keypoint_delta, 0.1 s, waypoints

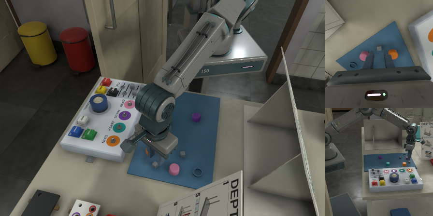R -10 595 362, 0 100 0, -76 0 66, 26. Camera 645, 1 73 68, 100 -1 0

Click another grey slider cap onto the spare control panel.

R500502498500501499499501499
